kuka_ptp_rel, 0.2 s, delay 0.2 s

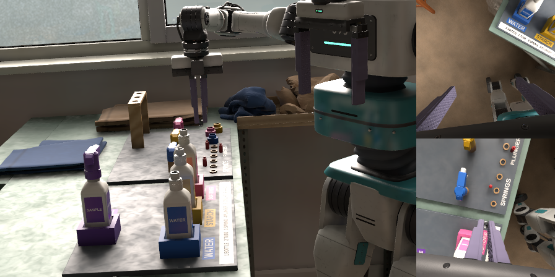R joints 115 94 -105 134 95 -98 -16, 287 -372 174, 0 0 -100, -84 54 0, 10. L joints 134 46 -105 113 -55 95 -115, 361 187 333, 0 0 -100, 0 -100 0, 128. Torso joints 392. Base. Camera 1236 1092 610, -53 -80 -27, -82 57 -6

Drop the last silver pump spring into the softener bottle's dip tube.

R: PTP_REL {A1 4.74, A2 -9.65, A3 -3.01, A4 -6.55, A5 4.28, A6 1.46, A7 3.37}
R: GRIP(7.3)
L: PTP_REL {A1 0.06, A2 -0.03, A3 0.04, A4 0.01, A5 0.05, A6 0.03, A7 0.05}
